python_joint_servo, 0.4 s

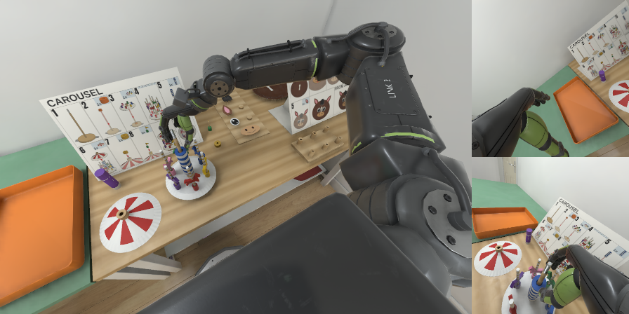R joints 101 45 -104 112 88 -41 41, 452 -45 206, -18 28 -94, 81 58 1, 45, tips 15 17 124, 24 77 126, 7 77 126, -10 40 66, -22 39 59. L joints -38 85 87 107 92 -102 12, 330 481 398, -1 0 -100, -100 0 1, 96, tips 15 12 123, 21 -106 124, 4 -106 125, -13 -107 122, -28 -104 102. Torso joints 423. Base. Head -29 54. Camera 85 -35 582, 51 -28 -81, -48 -88 0
right.servo_j([1.771, 0.778, -1.810, 1.962, 1.530, -0.709, 0.722])
right.gripper.move(0.045)
right.move_thumb(0.015, 0.017, 0.124)
right.move_index(0.024, 0.077, 0.126)
right.move_middle(0.007, 0.077, 0.126)
right.move_ring(-0.010, 0.040, 0.066)
right.move_little(-0.022, 0.039, 0.059)
left.servo_j([-0.663, 1.482, 1.519, 1.866, 1.610, -1.784, 0.213])
left.gripper.move(0.096)
left.move_thumb(0.015, 0.012, 0.123)
left.move_index(0.021, -0.106, 0.124)
left.move_middle(0.004, -0.106, 0.125)
left.move_ring(-0.013, -0.107, 0.122)
left.move_little(-0.028, -0.104, 0.102)
torso.move(0.423)
base.move(0.000, 0.000, 0.000)
head.move(-0.499, 0.949)

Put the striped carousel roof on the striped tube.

right.servo_j([1.781, 0.686, -1.841, 1.985, 1.386, -0.716, 0.887])
right.gripper.move(0.046)
right.move_middle(0.007, 0.078, 0.126)
right.move_little(-0.021, 0.039, 0.059)
left.servo_j([-0.665, 1.482, 1.518, 1.864, 1.610, -1.783, 0.212])
base.move(0.000, 0.000, -0.001)
head.move(-0.497, 0.949)
